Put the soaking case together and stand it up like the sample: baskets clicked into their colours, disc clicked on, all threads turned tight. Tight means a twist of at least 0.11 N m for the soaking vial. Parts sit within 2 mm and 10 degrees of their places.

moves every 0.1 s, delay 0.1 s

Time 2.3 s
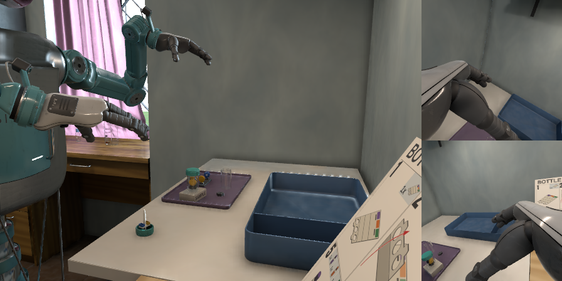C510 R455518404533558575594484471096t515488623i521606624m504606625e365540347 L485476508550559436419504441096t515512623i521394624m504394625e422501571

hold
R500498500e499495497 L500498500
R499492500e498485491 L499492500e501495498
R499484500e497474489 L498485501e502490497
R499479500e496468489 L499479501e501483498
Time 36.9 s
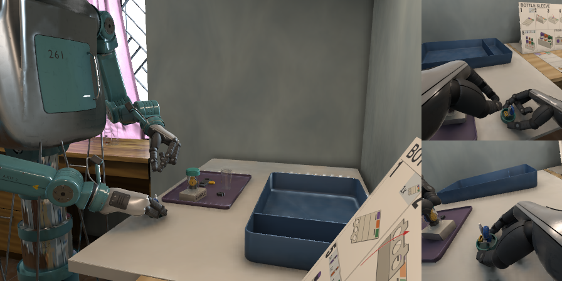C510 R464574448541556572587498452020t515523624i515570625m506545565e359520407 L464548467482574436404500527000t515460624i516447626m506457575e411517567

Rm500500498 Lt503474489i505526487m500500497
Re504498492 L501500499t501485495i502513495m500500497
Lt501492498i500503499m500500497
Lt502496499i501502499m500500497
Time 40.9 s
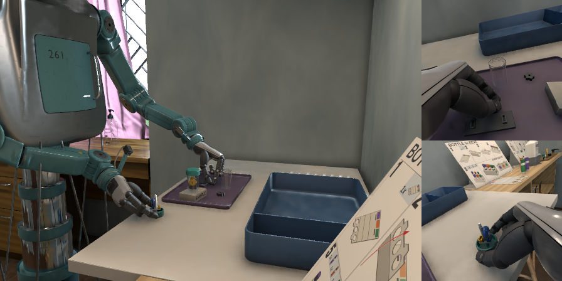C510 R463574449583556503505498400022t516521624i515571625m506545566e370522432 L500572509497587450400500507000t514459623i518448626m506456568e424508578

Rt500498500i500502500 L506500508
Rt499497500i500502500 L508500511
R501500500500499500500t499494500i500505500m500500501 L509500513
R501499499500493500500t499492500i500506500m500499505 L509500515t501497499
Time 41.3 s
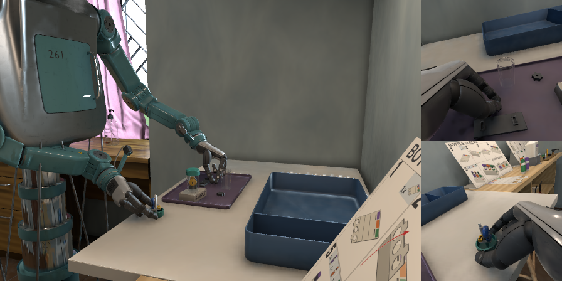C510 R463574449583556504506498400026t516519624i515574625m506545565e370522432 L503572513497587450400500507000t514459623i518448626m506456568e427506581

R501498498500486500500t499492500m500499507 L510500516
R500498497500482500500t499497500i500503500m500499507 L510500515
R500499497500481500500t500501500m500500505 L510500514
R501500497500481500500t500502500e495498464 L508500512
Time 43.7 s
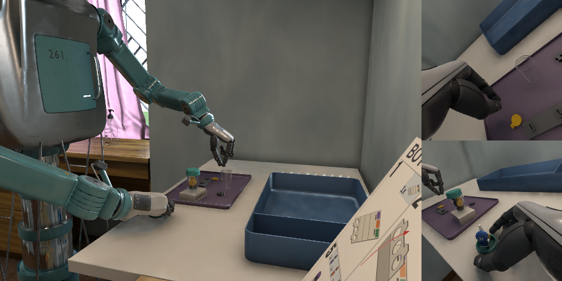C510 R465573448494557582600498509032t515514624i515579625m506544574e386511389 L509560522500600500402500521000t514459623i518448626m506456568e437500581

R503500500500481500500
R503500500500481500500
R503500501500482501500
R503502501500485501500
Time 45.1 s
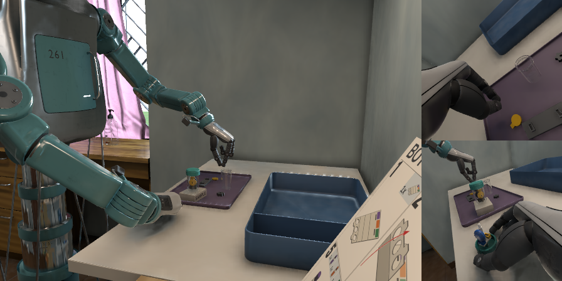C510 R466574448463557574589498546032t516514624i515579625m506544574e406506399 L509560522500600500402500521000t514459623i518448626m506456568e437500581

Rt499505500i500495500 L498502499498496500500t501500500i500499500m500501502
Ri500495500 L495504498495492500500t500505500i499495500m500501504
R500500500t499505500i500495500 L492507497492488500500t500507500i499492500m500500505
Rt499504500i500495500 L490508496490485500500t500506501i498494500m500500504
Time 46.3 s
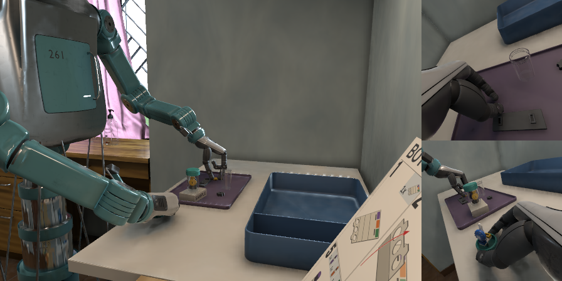C510 R465573448477557579596498529020t515522624i515569625m507544570e395510393 L503571519502598480401500489001t515465624i516441626m506457574e426509576

R497500500501519499500t501507499i501493499m500500497 L500503502
R497500499500519500500t501504499i501495499m500500497 L501501503
R497500499500519500500i501496499 L502500506
R496500500500519500500m500500499 L503500508t499501501
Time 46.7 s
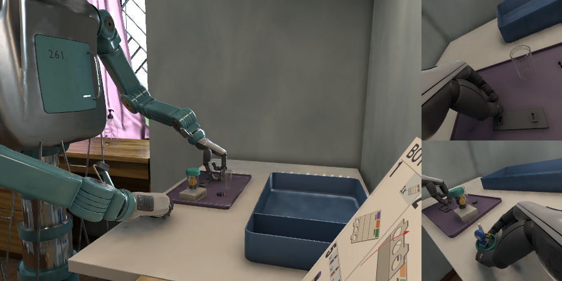C510 R465573448500557582600498501021t516521624i515569625m507544566e382512389 L504572520502598480401500489000t516463624i516441626m506457574e426509576

R497500501500519500500m500500501 L503500510
R497500501500519500500t500505499i500495499 L503500510
R497500501500519500500t500507499i500493499 L503501510
R497500501500519499500m500500499 L503499508
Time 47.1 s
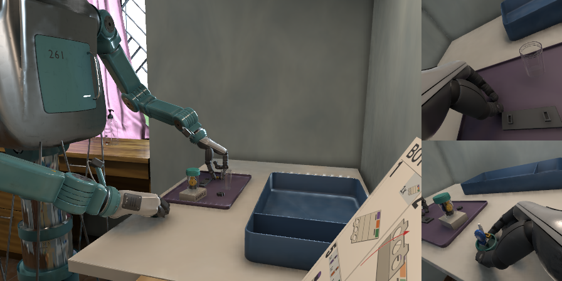C510 R464573448522557579597498474021t516521624i515570625m507544567e374513388 L505572524502598480401500489000t515464625i516441626m506457574e426507579

R498500501500519499500e493501501 L502494504
R498500502500518500500t501507499m500501498 L500489500501501500500e504495505
R498499501500518500500t501506499i501494499 L499486498506502500500e507495503
R497501502500519500500t500505499i501495499 L499486499512503501500
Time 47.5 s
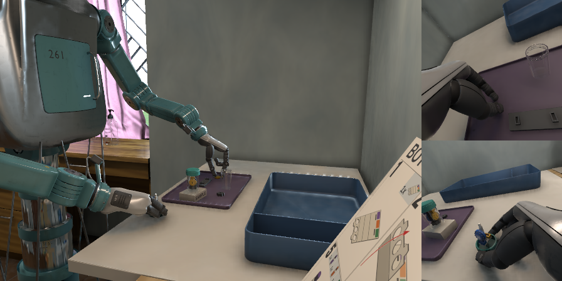C510 R464573448543557570586498449021t516521624i515570625m507544565e371514389 L505568525502599483400500490000t515464625i516441626m506457574e428505581

R497500502500519500500m500500501 L498485500515504501500
R498500502500519500500 L498485501516505501500
R499500502500519500500m500499502 L499485501517505501500
R498501503500519500500t501506500i501494499e494510526 L499487500515505501500
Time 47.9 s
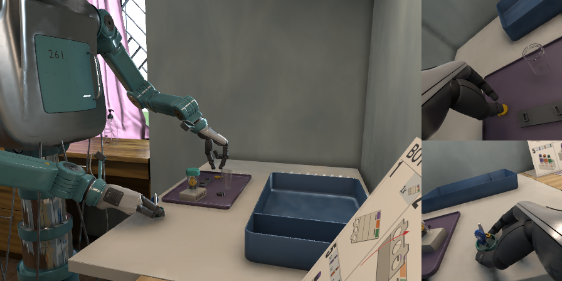C510 R464573448561557556569498427021t516521624i515570625m507544566e366518399 L504562526500600506400501497000t515464625i516441626m506457574e432504579

R498501503500519500500 L499493500509503501500
R498500503500518500500 L500498500
R499500503499519500500t500505499i500495499
R499500503499519500500
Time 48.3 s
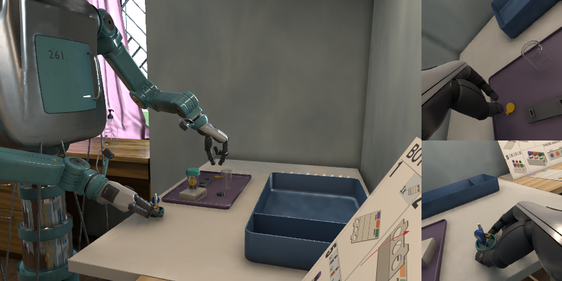C510 R464573449573557537547498412021t516521625i515570625m507544567e365521411 L504560527500599514400500500000t515464625i516441626m506457574e434505577

R499500503500519500500 L500500500
R499500502500519500500
R499500503500519500500m500500501
R499501503500518500500
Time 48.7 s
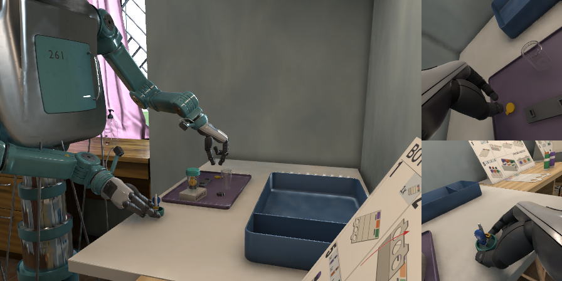C510 R464573449581557516521498402021t516521624i515570625m507544567e366523425 L504560527500599514400500500000t515464625i516441626m506457574e434505577

R500501503500514500500e513498521
R500501502500510500500
hold
R500501500
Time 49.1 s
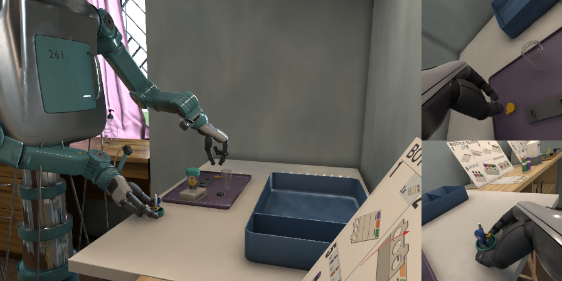C510 R463574449582556503506498400021t516521624i515570625m507544568e370522432 L504560527500599514400500500000t515464625i516441626m506457574e434504577

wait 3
Ri501495499 Lt500507501i499490502
Lt499523502i498474502
Rm500500499 Lt500538500i499461499
Lt501539498i500462496
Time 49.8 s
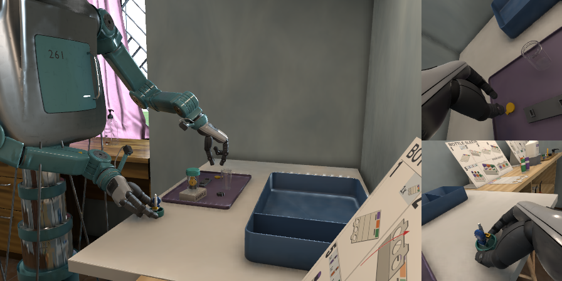C510 R463574449582557504506498400021t517521624i515570625m507544568e370522432 L504560527500599514400500500021t514477627i515425628m506457574e434504577

Lt501529496
hold
hold
hold
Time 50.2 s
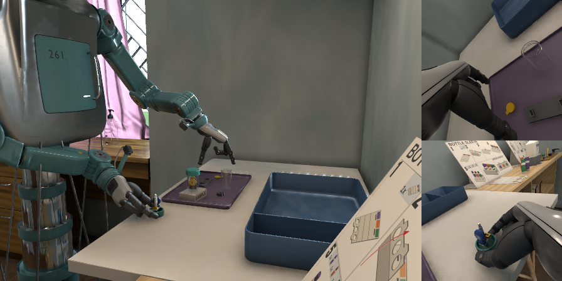C510 R463574449582557504506498400021t517521624i515570625m507544567e370522432 L504560527500599514400500500070t515510624i515394623m506457574e434504577

hold
Rt500507499i501494499 Li500501501
Rt500508499i501492499m500501499
Rm500501498
Rt499505499i500495499m500500499 Lt500492501i500503501
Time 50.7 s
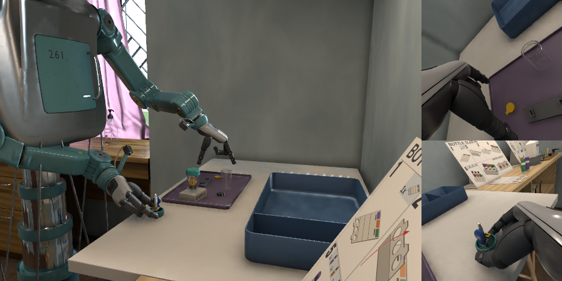C510 R463574449582557504506498400021t517521624i515569626m507544567e370522432 L504560527500599514400500500071t515512623i515396624m506457574e434504577

Rt500501500i500499500m500499500 L500501500502499500500t500487501i500507501
Rt500499500i500501500m500499501 L500502500504498500500t500485500i500511501
Rt500498500i500502500 L500503501507498500500t500488495i500510500
Rt500498500i500502500m500500501 L501504501508498501500t500488489
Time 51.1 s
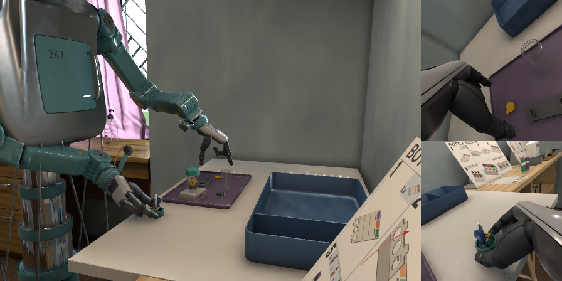C510 R463574449582557504506498400022t517520625i515570626m507543566e370522432 L504561527500598518400500498052t515498624i515406627m506457574e435505575

Rt500497500i500503500 L501504502509497501500t500488484i500507491
R500500500500498500500t499494500i500508500m500500502 L501504502509497501500t500490486i500510484
R501499499500492500500t499492500i500510500m500500504 L501504502510497500500t501489492i501511483
R501498498500485500500t498494500i500507500m500500505 L500505501510497501500t501491497i501509489
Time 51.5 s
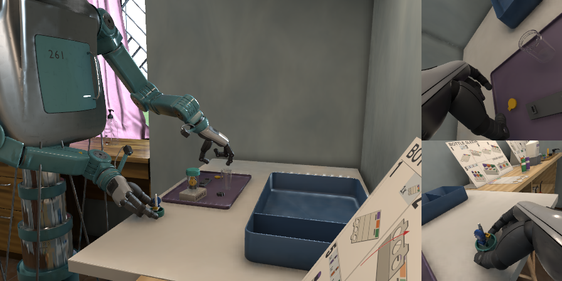C510 R463574449582557506508498400029t517516625i515576626m507543568e369522430 L504562528497595530400499494031t516484608i515419615m506457574e437507570

R500498496500482500500t499499500i500502500m500500505 L500504501509497501500t501496499i502509496
R500499497500482500500t499502500e493499465 L500504501509497501500t500498499i500503499
R501500498500482500500 L501504502509497500500t500499500i500505500
R502500497500481499500m499500501 L501505502509497500500t500499500
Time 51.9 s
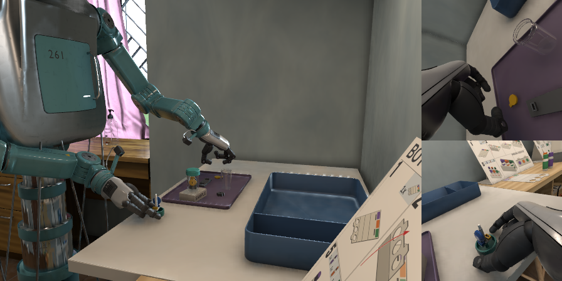C510 R464573449578557526533498405034t515513625i515580626m507543573e366522416 L504564529495590543401499489021t517478606i517427608m506457574e439509564

R501500497500481500500 L500504502507498500500i500503500
R501499497500481500500m500500501 L500503501505499500500t500501500i500502500
R501499498500482500500 L500504500t500498499i501504498m500500498
R501500498500482500500 L500506500501499501500t500499500i500499500m500500501
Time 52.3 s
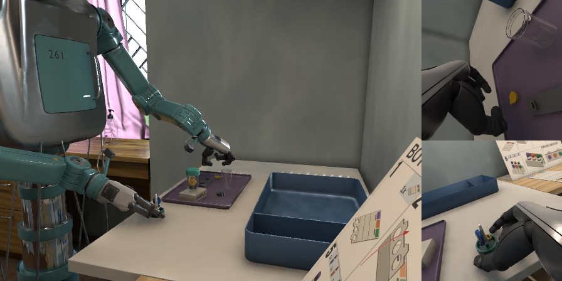C510 R464573449570557543554497416033t515514625i515580626m506543574e366520406 L505565530494586550401500487018t517477606i517430608m506457574e440509561

R502500497501481500500 L500507500i500499500m500500501
R502500497501481500500 L500507500500500500500m500500501
R502500498500482500500e504492482 L500507500
R502500498500483500500e502495488 L500506500
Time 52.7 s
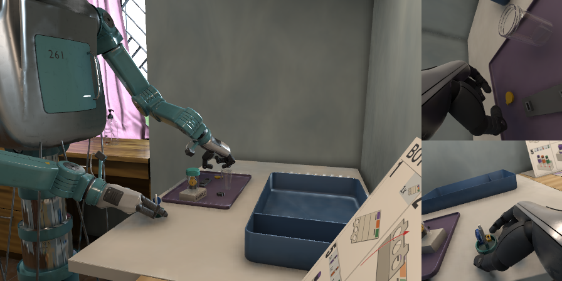C510 R464573448554556563577498436033t515514625i515580626m506543574e368516394 L505568530493586551401500486017t517476606i517430607m506457574e440510559

R502501499500485500500 L500504500
R501503498500489500500
L500500500
hold
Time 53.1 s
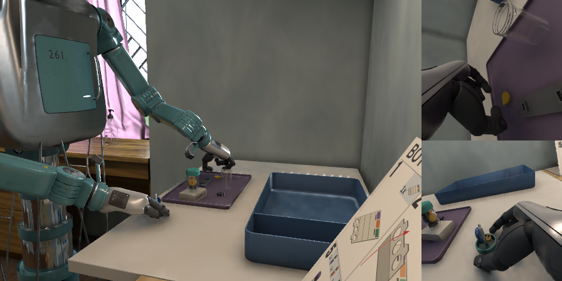C510 R464574448541556572587498452032t516514625i515580626m506543574e369515391 L505570530493586551401500486017t517476606i517430607m506457574e440510559

hold
Rt498500500
Ri500499500
R501500500t498505500i500495500e497502504 L500502500
Re497502505 L500505500
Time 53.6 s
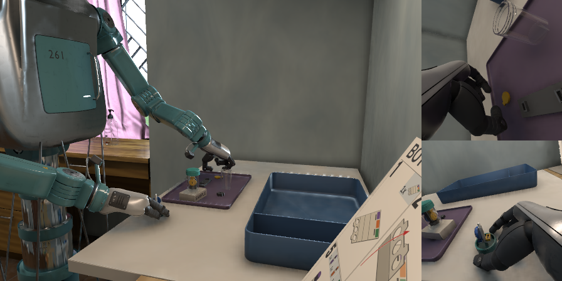C510 R464574448541556572588498452032t516514625i515579626m506543574e369515391 L505569530493586551401500486017t517476606i517430607m506457574e440510559

Rt499505500i500494500 L500509499500501500500
Rt499505500i500494500 L500512499
R501501500t499505500 L500511500500501500500
Rt499505500 L500508500
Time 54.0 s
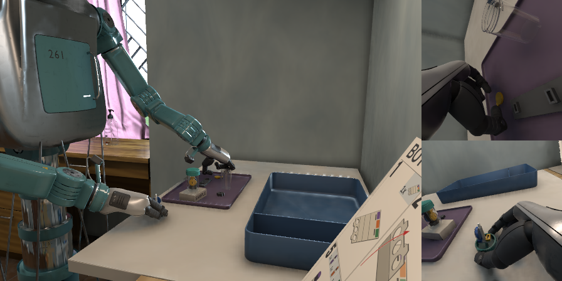C510 R464574448541556572587498452024t517519625i515572626m507543574e369515392 L505573530493586551401500487017t517476606i517430607m506457574e440511558

Rt499505499i501494499 L500506500
Rt499512497i501486497m500500497 L500506500
Rt499517496i502482495 L500505500
Rt499514497i501486497m500500497 L500504500
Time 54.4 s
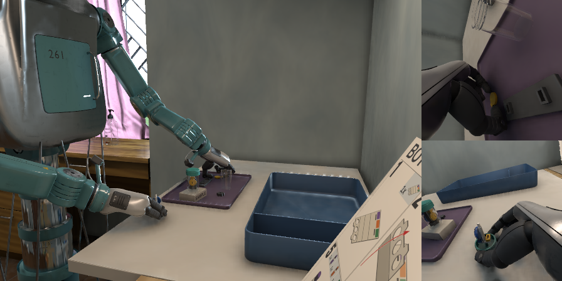C510 R464574448541556572587498452020t517521624i515569625m507543572e369515392 L505576530494586551401500487017t517476606i517431607m506457574e439511557

Rt499511498i501489498m500500497
Rt499506499i501494499m500500497 Li500499501
Rt499504499i501496499m500500497
Rm500500497
Rm500501498 Lt501501501
Ri500495499m500501500 Lt501497500i500502501
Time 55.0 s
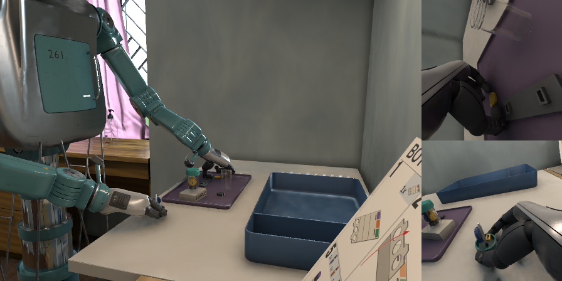C510 R464574448541556572587498452021t517521624i515570625m507544567e369515393 L505576530494586551401501487017t516476606i517431607m506457574e439511557

Rt498505499i500494499 Lt501495500i500504501
Rt499506499i501493499m499500500 L500502499
Ri501493499m500500499 Li501505500
Rt499508499i501492498m500500498 Li501505500
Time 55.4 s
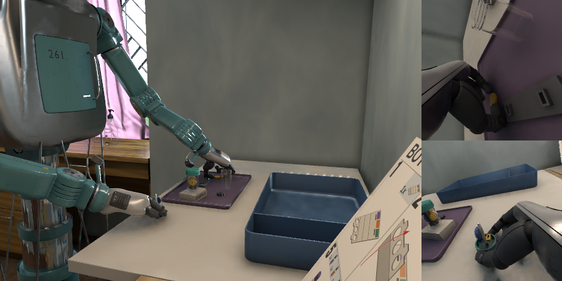C510 R464574448541556572587498452021t517521624i515569626m506544567e369515392 L505576530494586551401501487012t517471606i517433608m506457574e439511557

Rt499509499i501491498m500500497 L498500499t500499500
Rt499510499i501490498 L498497499t500498500i500505500
Rt499511498i501490498m500501498 L499494500t500497500i500505500
Ri501489498m500501498 L500491500i500505500e504497505
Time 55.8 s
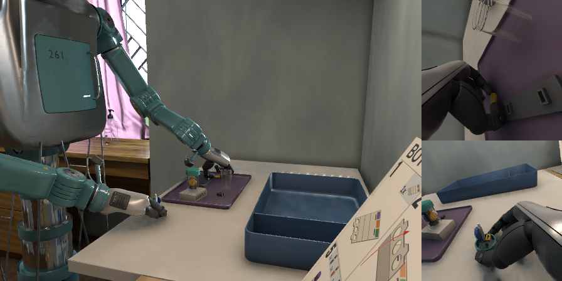C510 R464574448541556572587498452021t517521625i515569625m506544564e369515392 L505575530494586551401500488008t517470606i518438608m506457574e439511557

Ri501490498 L500491500t500501499i500501499
Rt499508499i501492499 L501489500t501499498i501502498m500500497
Rt499507499i501493499 L501487500
Rt499505499i501495499m500499502 L500485500t501496499i501503499m500500497
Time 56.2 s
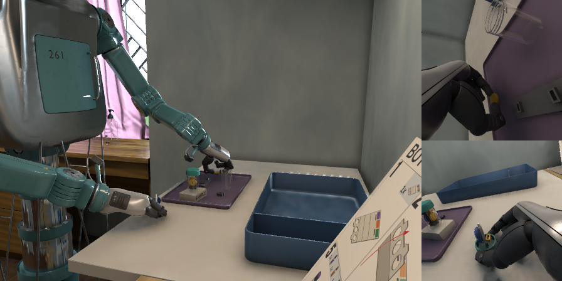C510 R464574448541557572587498452021t517521625i515569626m506545563e369515392 L505570530494586551401500488007t518470606i518439607m506457572e440510559

Rt498504499i500496499m500499503 L500490500i500503499m500500497
Rt498503499m500499504 Lm500500497
Ri500497499m500499504 Li500504499m500500497
Rt499505499i501495499 Lm500500497
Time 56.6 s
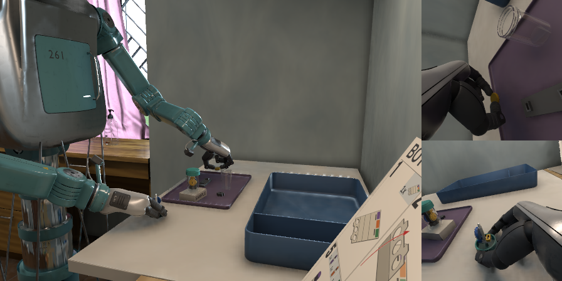C510 R464574448541556572587498452021t516520624i515569626m506544567e369515392 L505568530494586551401500488006t518469606i518439608m506457569e441510560

Rt499506499i501494499
R500500500t499510499i501490498m500501499 L499498498498501500500t499497498m500500497
Rt499514498i501486497m500501498 L497494495494502500500
Rt500515497i502485496m500500497 L493489492490503500500
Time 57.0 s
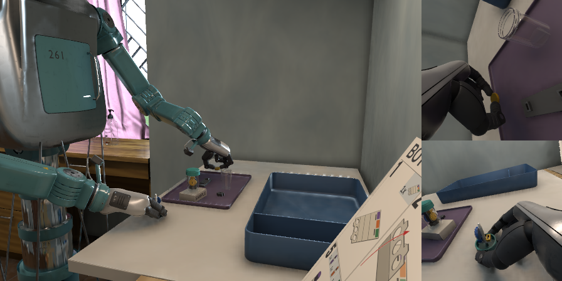C510 R464574448541556572587498452021t517521624i515569625m506544567e369515392 L504566529494588548401500489006t518469607i518439608m506457565e440509561

Rt499512498i502488497m500500497 L490485488486503501500
Rt499506499i501494499 L490482485484504501500
Rt498504499i500496499m500501500 L490482484483505500500
Rm500500502 L489483484483505500500
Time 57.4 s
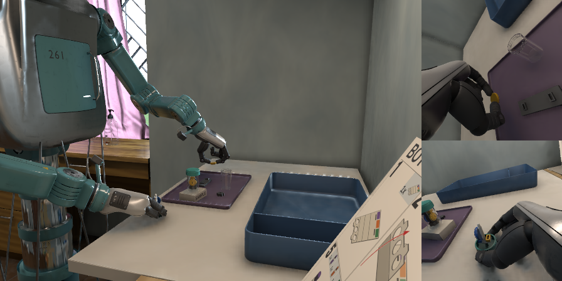C510 R464574448541556572587498452021t516521624i515569625m506544564e369515392 L500560522496596528400497495006t518469607i518439608m506457565e436508569

Rm500500503 L489484484483504501500
Rt499505499 L488486483483504501500
L487487481483505501500e492495515
Rt499506499i501494499 L487488479483505501500
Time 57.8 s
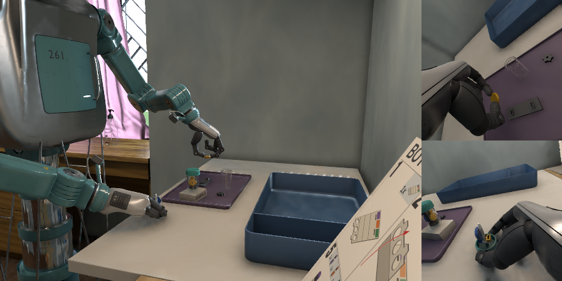C510 R464574448541556572587498452021t516521624i515570625m506544567e369515392 L495554514496600504400496503006t518469606i518439608m506457565e432507575

Ri501493499 L487489478483504501500
Rt499507499m500500499 L486491477483504500500
L485493476483505500500
L485493476482505501500
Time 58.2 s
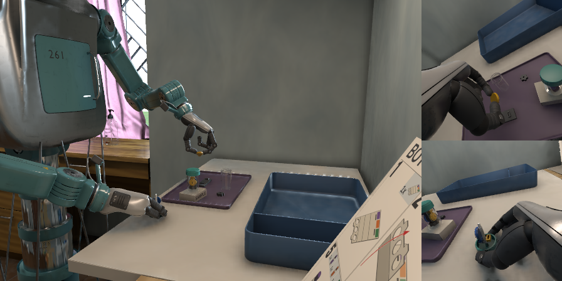C510 R464574448541556572587498452021t516521624i515569625m506544566e369515392 L489550503495598480401497510006t517469606i518439608m506457565e428507578

Rt499506499 L486493475482505501500
Ri501494499 L486494475483504500500
L486494475483504500500
Rt499505499m500500501 L486494476483505501500
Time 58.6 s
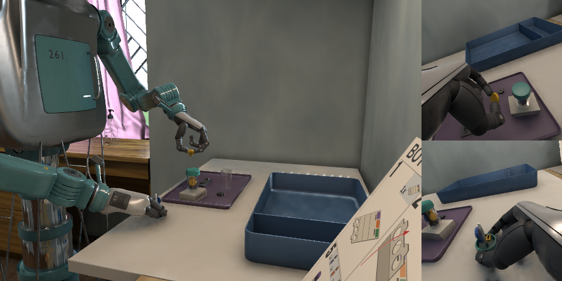C510 R464574448541556572587498452021t516521624i515569625m506544566e369515392 L483546492492590456402500517006t517469606i518439608m506457565e423508579

L486496476483505501500
L486499474483505500500
L485502472483505500500
L486508469483504501500
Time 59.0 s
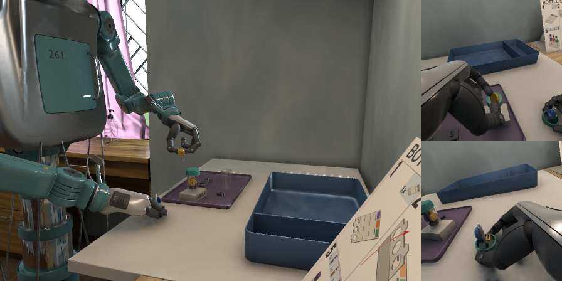C510 R464574448541556572587498452021t516521624i515569626m506544567e369515392 L477545480488576437403505524006t517469606i518439608m506457565e419510578

L485515465483504501500
Rt499506500 L485520463484504500500
Rm500500499 L485522463485504500500
Rt499507499i501493498 L488520468487504500500
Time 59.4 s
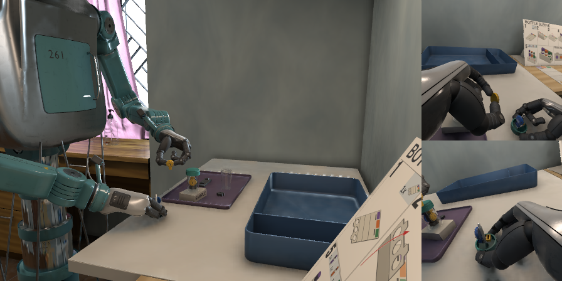C510 R464574448541556572587498452021t516521625i515569626m506544567e369515392 L470552464483560422405510528006t517469606i518439608m506457565e417515569

Ri501492499 L491516476490503500500
Rm500500499 L495510486493501500500
L498504494
Rt499508499i501492498m500501498
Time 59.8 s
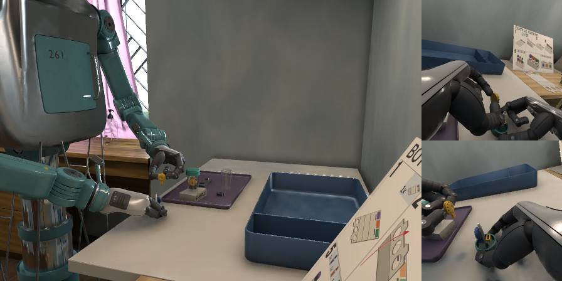C510 R464574448541557572587498452021t516521624i515569626m506544565e369515392 L467556457481551416405513529006t517469606i518439608m506457565e420516565

Rt499507499i501493498
Rt499504500i500495499m500500501
Ri500496499 L499500498500501500500
Rm500499503 L496499488501502498500
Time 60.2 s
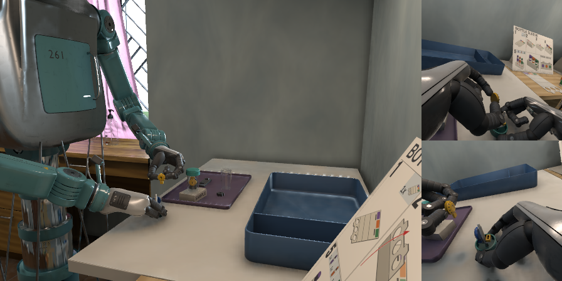C510 R464574448541556572587498452021t516521625i515569626m506544565e369515392 L467556457480551416405513530006t517469606i518439608m506457565e421516565

R501501501501500499500i501495499e494504509 L494501479502503496500
R502500501504499497500m500500502e481512529 L493506477503503492500
R501501501507500496500 L493512479505502489500
R498503499509500495500i501496499 L494517487505501489500
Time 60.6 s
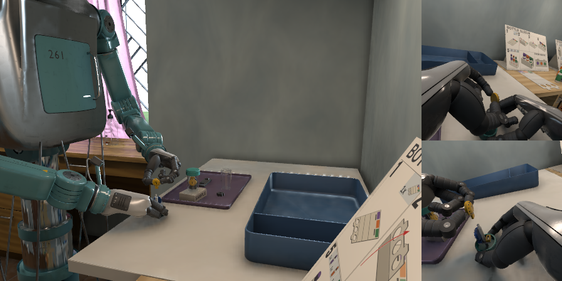C510 R465574449542551575588498452022t516520625i515569625m506544568e363519402 L464559448483556419408521534006t517469606i518439608m506457565e418519556

R497504498509500495500m500500501 L497519495505500491500
R497503498507501496500 L499517500504499494500
Rt499505499i500495499 L500513501
L500509501
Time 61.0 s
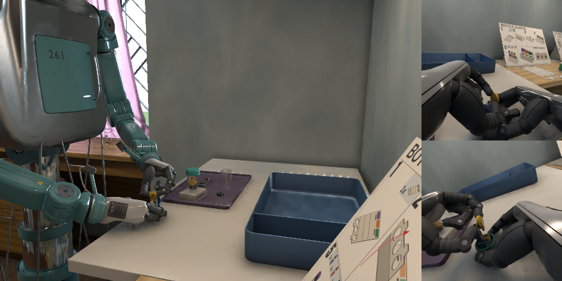C510 R464574448545541579587498452021t517520625i515570625m506544568e359522418 L464566447489562422411528535006t517469606i518439608m506457565e415521552

L501505500
hold
Ri501494499m500500499 L500501500
Rt499506499
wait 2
